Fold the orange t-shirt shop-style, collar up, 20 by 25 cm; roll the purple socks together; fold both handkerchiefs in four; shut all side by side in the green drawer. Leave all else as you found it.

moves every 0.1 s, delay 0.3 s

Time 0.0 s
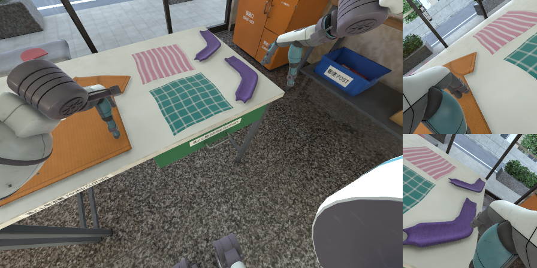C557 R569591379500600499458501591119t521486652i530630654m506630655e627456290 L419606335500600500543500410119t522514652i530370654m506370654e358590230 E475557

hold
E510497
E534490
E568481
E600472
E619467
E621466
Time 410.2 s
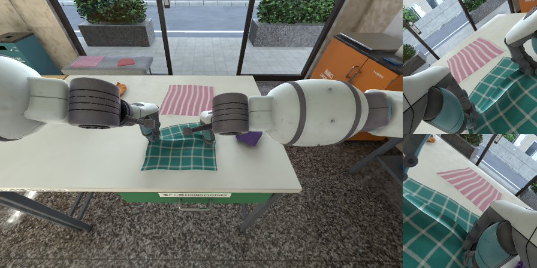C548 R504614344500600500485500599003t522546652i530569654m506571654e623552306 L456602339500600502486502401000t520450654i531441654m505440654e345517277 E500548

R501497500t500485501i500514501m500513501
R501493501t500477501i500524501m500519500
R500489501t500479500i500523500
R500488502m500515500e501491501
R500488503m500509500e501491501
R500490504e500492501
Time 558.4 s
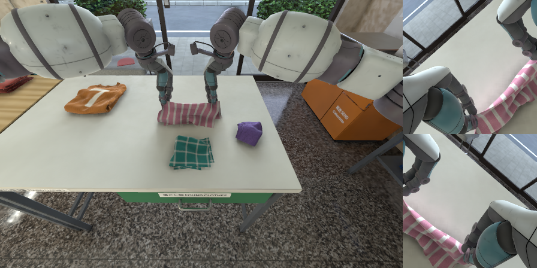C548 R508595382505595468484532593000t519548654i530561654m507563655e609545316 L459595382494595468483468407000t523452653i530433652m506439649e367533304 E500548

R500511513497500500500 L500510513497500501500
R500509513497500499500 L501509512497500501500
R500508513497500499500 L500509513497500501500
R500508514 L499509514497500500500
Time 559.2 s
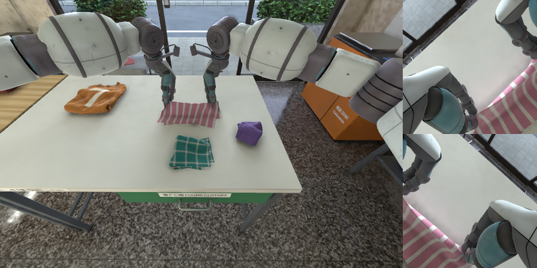C548 R509603393507591459485542589000t519549654i530561654m507563656e599548320 L459602393493591458484458411000t523452653i530433652m506439649e377537311 E500548

R500508514498500499500 L500508514498500500500e514504509
R500506514498500500500 L500506514498500500500
R500506512498500500500e488497504 L500506513498500501500
R500506511e489497504 L500506511498500501500
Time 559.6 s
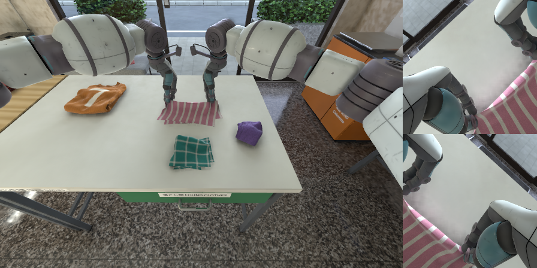C548 R508607399508589455485546587000t519549654i530561654m507563656e593549323 L459606399492589455484454412000t523452653i530433652m506439649e383537315 E500548

R500504509499500499500e489500503 L500505509
R500505507 L499505507499500500500
hold
R500501501
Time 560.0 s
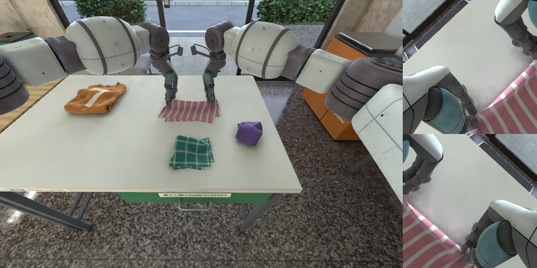C548 R508609404508587452485549586000t519549654i530561654m507563656e588549325 L459608405491587452485451414000t523452653i530433652m506439649e389539318 E500548

hold
hold
hold
hold
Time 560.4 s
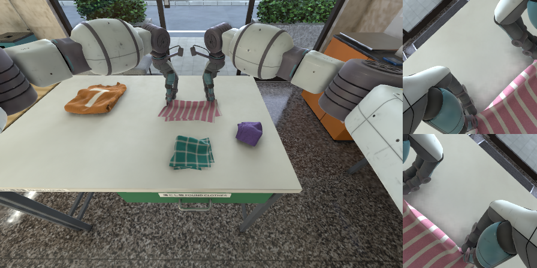C548 R508611406509587451485550585000t519549654i530561654m507563656e585549325 L459610406491587451485450415000t523452653i530433652m506439649e392540319 E500548

Rt506532486i498481491m499488493 Lt498506501i499492503m499486507
Rt504518492i499493496m499498496 Lt498511500i499487503m499479507
R500500501t503497498i499511500m499512498 L500500501t498517500i499481503m499476506
Rt503486500i499518501 Lt500510500i500490500m500490501
Rt503483501i499520501m500517500 Lt500504500i500497499m500499499
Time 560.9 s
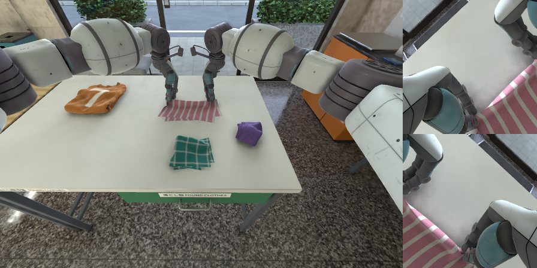C548 R508611406509587451485550586000t519549654i530561654m507563656e585549325 L459610406491587451485450415000t522453653i530433653m506436650e391540319 E500548

Ri500513500m500511501
Rt500495501i500504500m500506501 Li500501500
hold
Rt500501500
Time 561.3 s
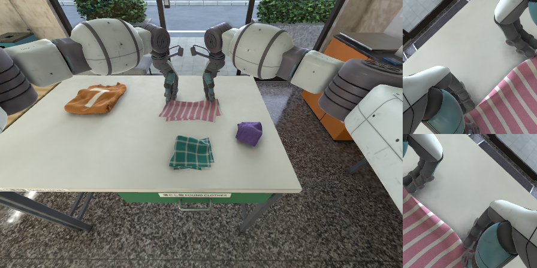C548 R508611407509587451485550586017t522539653i530577655m506575654e585549326 L459610407491587451485450415029t521466653i529417655m506417655e392540319 E500548

L500500501
R500500501
R500500502 L501500501
R500499502 L500500502
hold
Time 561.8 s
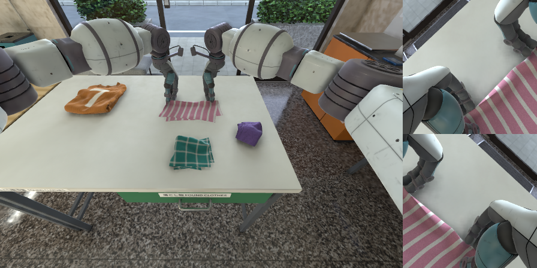C548 R508611407509587451485550586027t522534653i530582655m506582655e585549326 L459610407491587451485450415027t521466653i529418655m506418655e392540320 E500548

hold
hold
R500500506 L500499505
R500498512 L500498511
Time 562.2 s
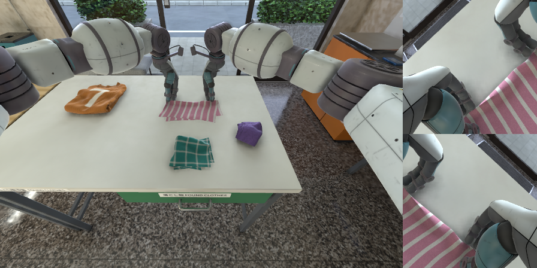C548 R508611407509587451485550586026t522535653i530582655m506582655e584549326 L459610407491587451485450415027t521466653i529418655m506418655e392540320 E500548

R500494515501499501500 L501494515502500500500
R500489513504499501500 L501490514504501499500
R500482506508498501500 L500482507508502498500
R500476498512498502500 L499478498511502498500
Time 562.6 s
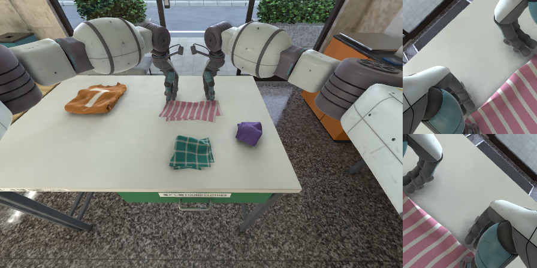C548 R508610410509587451485550586026t522535653i530581655m506582655e582549327 L459609410491587451485450415027t521466653i529418655m506418655e394540321 E500548

R500479490513497503500e535491489 L499479490513503498500
R500486484513497503500e537496487 L500486484513503497500
R500493479513497504500e538503485 L500493481513503496500e463497478
R499497477512497504500e537506483 L499498479512503496500
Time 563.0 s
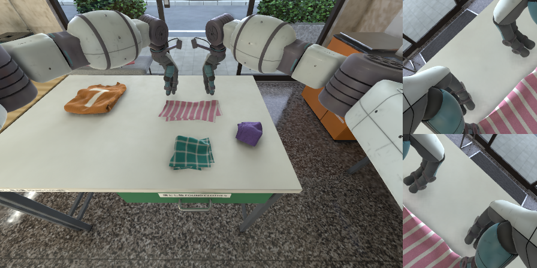C548 R508604413508592461482540590026t522535653i530582655m506582655e586547325 L459603413492591460482460410027t521466653i529418655m506418655e391538319 E500548

R500499475512496504500e534506483 L499499476512504496500
R499500474512496504500 L500500475512504496500
R500500474512496504500 L499500475512504495500
R500501474512496504500 L499501476512504496500
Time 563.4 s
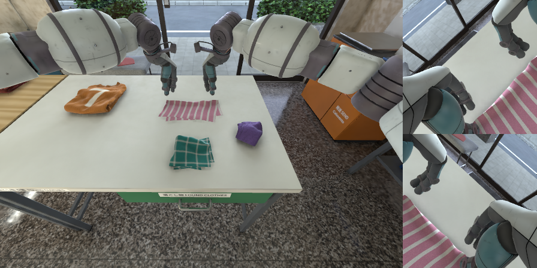C548 R508599406505598480476520595026t522535653i530581655m506582655e602546319 L459599406495598480476479405027t521466653i529418655m506418655e376536310 E500548

R499502474512497504500 L499501476511503496500
R499503475512496504500e524509482 L501503476511503496500
R499507476511496504500e522511482 L501506477511504496500
R498510477510496504500e520514482 L502510478511505496500
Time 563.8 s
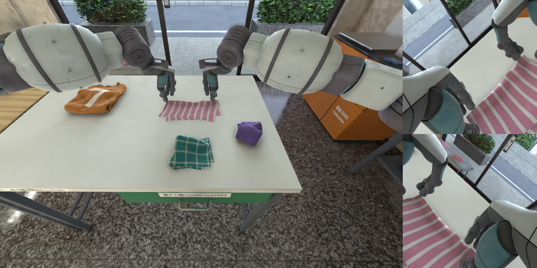C548 R508600395500600499470501595026t522535653i530581655m506582655e615550311 L459599397500600499470499405027t521466653i529418655m506418655e362539299 E500548

R497514480508496503500 L502513481510505496500
R498516485507496503500 L502515485507504496500
R498514489506496503500 L502513489505503497500
R499511492504497502500 L502510492504503498500e494506491
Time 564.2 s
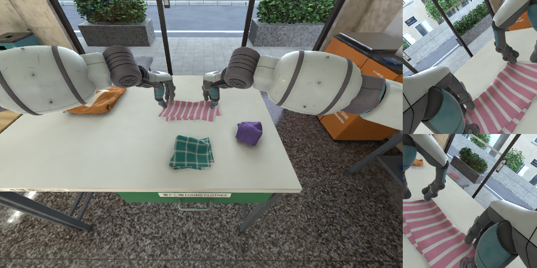C548 R507602386494598517465482592026t522535653i530581655m506582655e625555304 L460601387505599516465517408027t521466653i529418655m505418655e353544289 E500548

R499505495 L501505495e496500495
L500502499501500499500
hold
L500500500
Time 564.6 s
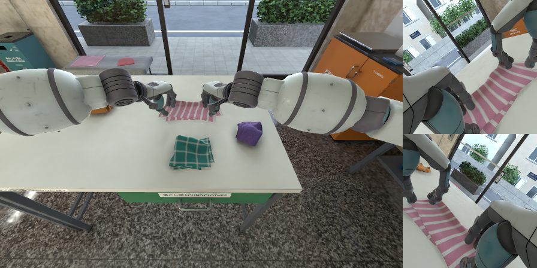C548 R506607380489596525461473588026t522535653i530581655m506582655e629561298 L461606382511596525461527412027t521466653i529418655m505418655e349549283 E500548

hold
R500502500 L500501500
R500503500 L501503500
R501505501 L501505500
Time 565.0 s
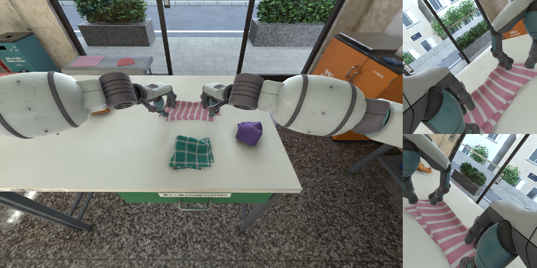C548 R505607380489596525461473588026t522535653i530581655m506582655e629561298 L461606382511596526461528412027t521466653i529418655m505418655e348549283 E500548

R501506501 L501506499
R501507501 L500507499
R500507501 L500507499
R500507501 L500506500
